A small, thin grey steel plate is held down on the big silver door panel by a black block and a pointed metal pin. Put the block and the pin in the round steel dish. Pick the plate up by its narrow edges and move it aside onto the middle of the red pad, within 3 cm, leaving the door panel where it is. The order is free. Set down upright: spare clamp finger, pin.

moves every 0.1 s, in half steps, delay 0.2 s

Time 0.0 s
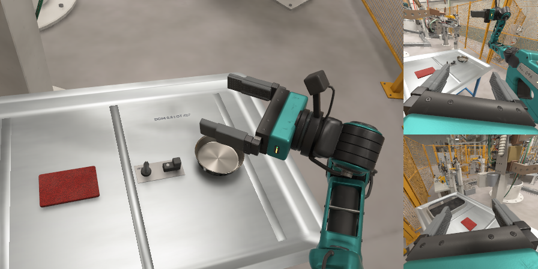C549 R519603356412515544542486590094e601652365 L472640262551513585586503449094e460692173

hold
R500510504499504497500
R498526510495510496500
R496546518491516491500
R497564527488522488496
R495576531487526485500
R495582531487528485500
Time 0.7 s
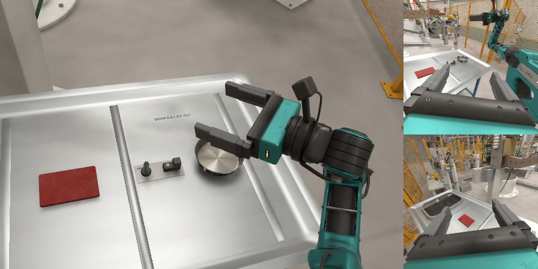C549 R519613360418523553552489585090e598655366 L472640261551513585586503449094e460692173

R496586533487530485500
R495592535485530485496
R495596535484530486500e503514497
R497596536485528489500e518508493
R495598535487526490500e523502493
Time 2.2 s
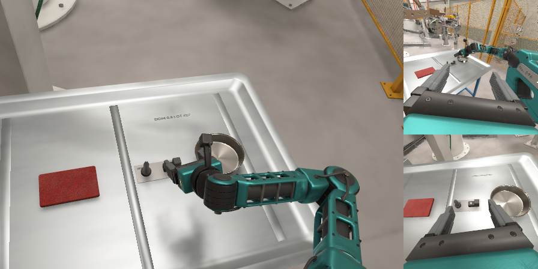C549 R513691389471559575593497538078e600672362 L472640262551513585586503449094e460692173

R495546515
R496528509499502502500
R498516505
R499508502
hold
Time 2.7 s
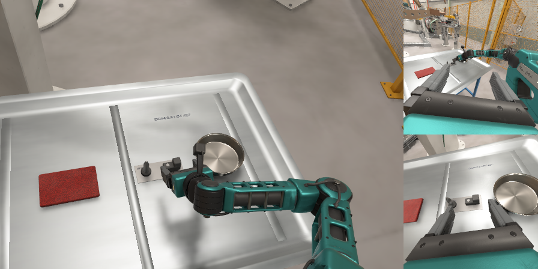C549 R512703393473560575594500534078e599678360 L472640262551513585586503449094e460692173

hold
R495516515500502500500
R489536530500506500494e487512501
R483550543500506500500e479488513
R482554551500504500492e479472519
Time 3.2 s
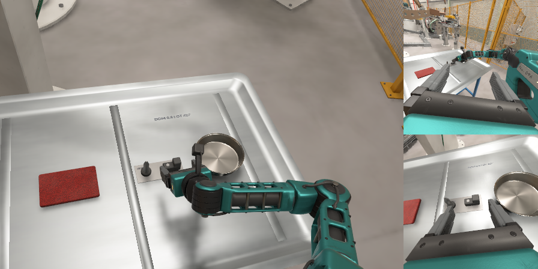C549 R511708396475560576595500532076e598679360 L472640262551513585586503449094e460692173

R488542547e483476514
R493528536e488486508
R495518522e491492505
R495510511e497496503
hold
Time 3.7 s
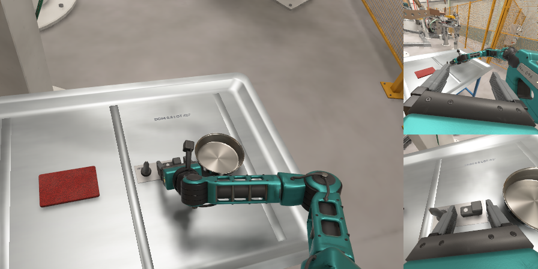C549 R507718407476560576595500530068e593675363 L472640262551513585586503449094e460692173

hold
R500500500500502500460
R502500501500502500460
R500500500500500500460
hold
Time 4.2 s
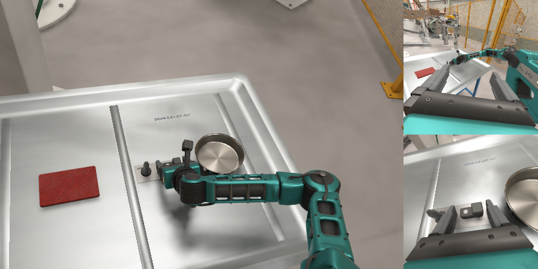C549 R507718407477560576596500529068e593675364 L472640262551513585586503449094e460692173

R500500500500500500460
R500500500500500500460
R500500500500500500490
R500500500500500500490
R500500500500500500490
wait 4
R504482502
R509462504
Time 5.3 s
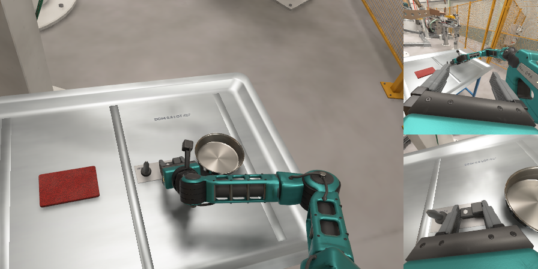C549 R507718407477560576596500529050e593675364 L472640262551513585586503449094e460692173

R515442506
R525436507500502500500
R548446515500510500500
R571466523500516500500
R584486528500518500500
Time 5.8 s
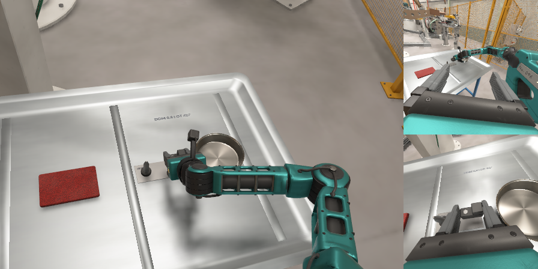C549 R512706409478561576596500528050e599664365 L472640262551513585586503449094e460692173

R588498528500520500500
R583502526500520500500
R571502523500516500500
R552500516500512500500
R535500511500508500500
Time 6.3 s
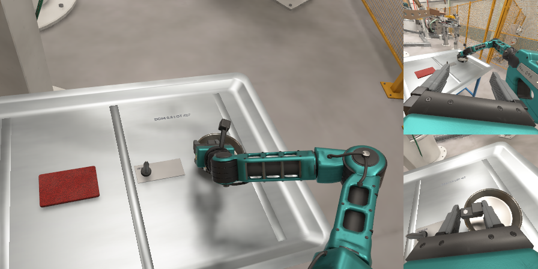C549 R534704416491561579599500511050e608644361 L472640262551513585586503449094e460692173

R521500507501506498500
R512500503
R506498501
hold
hold
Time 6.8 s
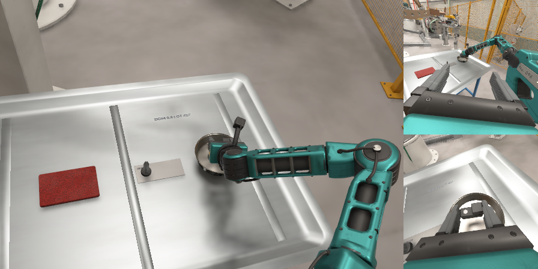C549 R542704419496561579600500505050e609640360 L472640262551513585586503449094e460692173

hold
R499512508
R499526517
R502538521
R502540516
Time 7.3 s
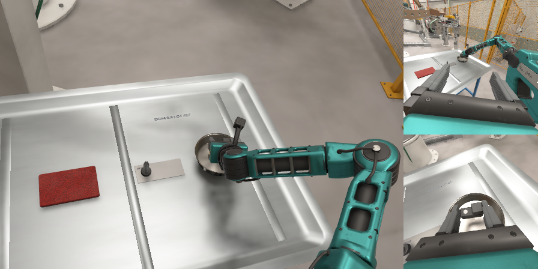C549 R542707421496561579600500505050e608642361 L472640262551513585586503449094e460692173

R501532507
R499522502
R500514500
R500508500
hold
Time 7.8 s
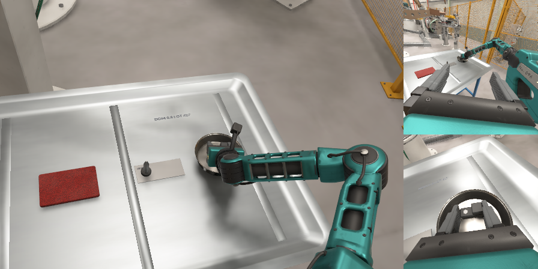C549 R542715423496561579600500505050e607648362 L472640262551513585586503449094e460692173

R501502498
hold
hold
R500502500500500500512
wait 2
R500502500
hold
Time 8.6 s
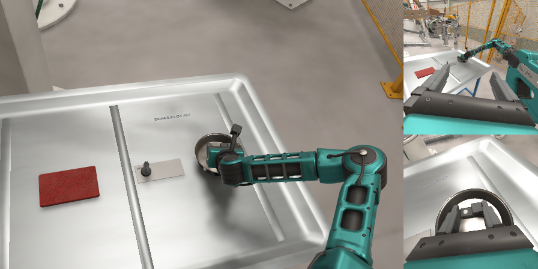C549 R542716423496560580600500505058e607648362 L472640261551513585586503449094e460692173

hold
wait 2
R500480489
R499458478500500500503
R491440465500496500500
R478434455500492500500
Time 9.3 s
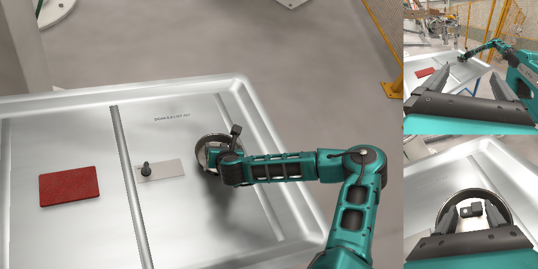C549 R542713421496560580600500505062e608644362 L472640262551513585586503449094e460692173

R450456450500482500496
R423484451500470500491
R410500451500464500500
R407504452500464500490
R408504451500464500500
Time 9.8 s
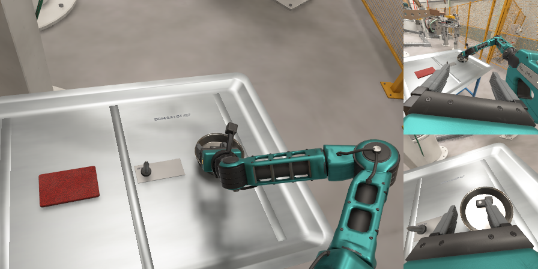C549 R529702409482560578597500522057e607645362 L472640262551513585586503449094e460692173

R412504452502464501496
R417504455501466503500
R424504460499470502500
R442504468500478500500
R461502479500484500500
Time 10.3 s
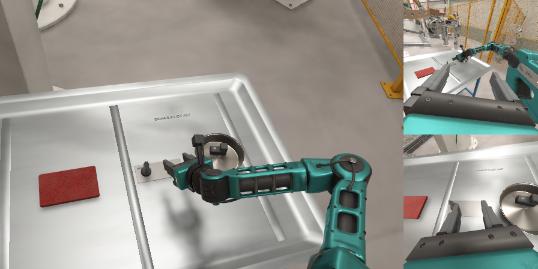C549 R505703395458560568585500553047e600663364 L472640262551513585586503449094e460692173

R477502488500490500500
R488500493500494500497
R495500496
hold
hold
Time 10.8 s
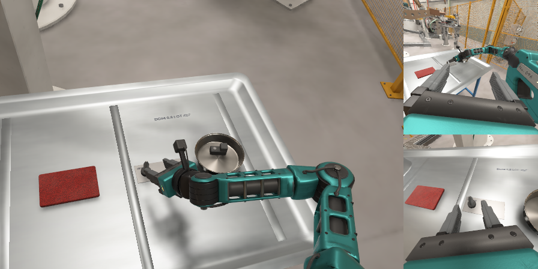C549 R497703391450560563578500562047e597667364 L472640262551513585586503449094e460692173

hold
hold
R490516513
R480532526500500500495
R470544537
R466548542500500500489
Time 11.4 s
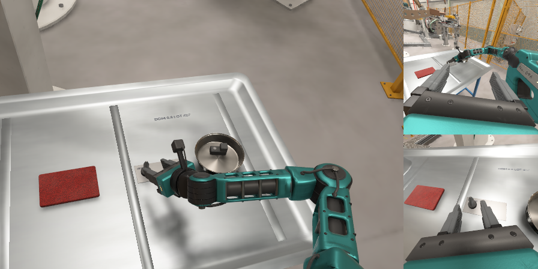C549 R494707394450560563578500562044e595671364 L472640262551513585586503449094e460692173

R470540537e470528498
R479526528
R488514517
R494508508
R496504505
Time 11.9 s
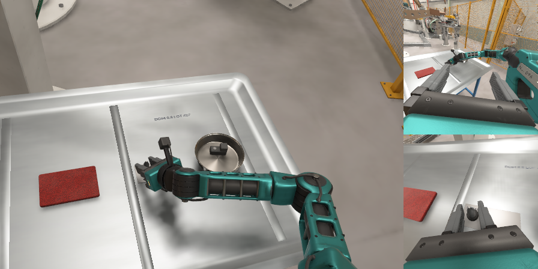C549 R488716402450560562578500562033e588678363 L472640262551513585586503449094e460692173

R497502501501500503497
hold
R502498501500500500469
hold
R500500500
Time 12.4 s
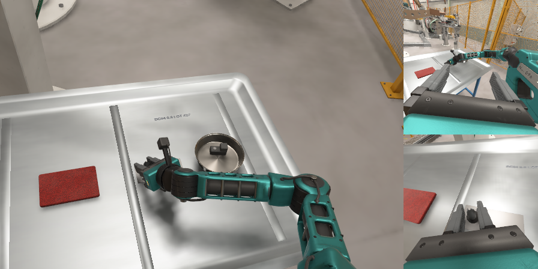C549 R487717403450560563578500562022e588679363 L472640262551513585586503449094e460692173

hold
hold
hold
R506480501
R516456503
R528436506500504500500
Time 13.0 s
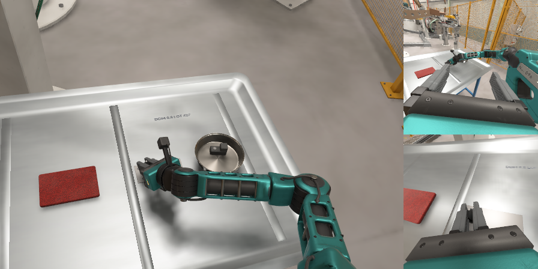C549 R488715403450560563578500562015e589678363 L472640262551513585586503449094e460692173

R541434507500508500500
R564450513500518500500
R586474518500528500500
R598490521500534500500
R602500521500536500500
